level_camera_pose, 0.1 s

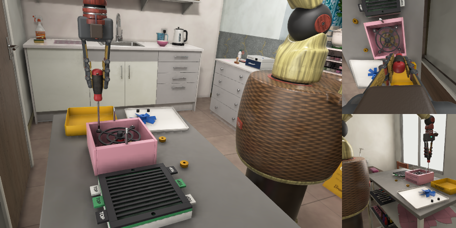R -209 196 716, 0 100 -1, -95 -1 -33, 29. Camera 434, 3 37 93, 100 -7 0
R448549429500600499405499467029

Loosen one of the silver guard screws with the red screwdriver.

R448549429500600499434500424021
